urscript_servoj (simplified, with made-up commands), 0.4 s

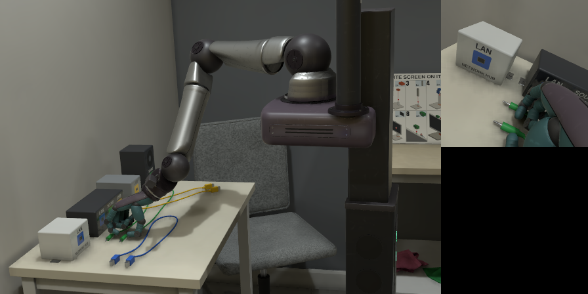R joints 24 91 38 100 -1 -41 -35, 536 168 4, 10 30 -95, 99 9 13, 11, tips 17 28 106, 18 65 108, 6 43 74, -10 40 66, -21 39 60. Torso joints 844. Base. Camera -227 1430 615, 34 -91 -25, -94 -33 -5
servoj([0.4146, 1.5939, 0.6687, 1.7492, -0.0127, -0.7197, -0.6131])
rq_move(226)
set_thumb([0.017, 0.028, 0.106])
set_index([0.018, 0.065, 0.108])
set_middle([0.006, 0.043, 0.074])
set_ring([-0.010, 0.040, 0.066])
set_little([-0.021, 0.039, 0.060])
set_torso([0.844])
set_base([0.000, 0.000, 0.0000])

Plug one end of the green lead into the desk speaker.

servoj([0.4120, 1.6151, 0.6642, 1.7303, -0.0285, -0.7193, -0.6073])
set_thumb([0.017, 0.028, 0.107])
set_index([0.017, 0.065, 0.108])
